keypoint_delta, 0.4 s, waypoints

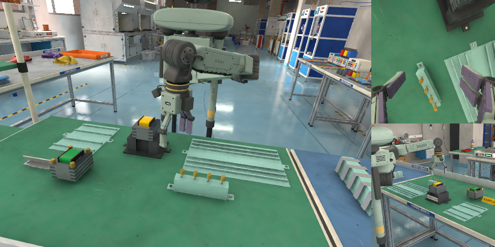R -13 321 593, 0 100 1, 55 -1 84, 104. Base. Camera 466, 2 42 91, 100 -6 0

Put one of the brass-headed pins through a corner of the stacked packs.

R528526443488499504511501487 B500500500
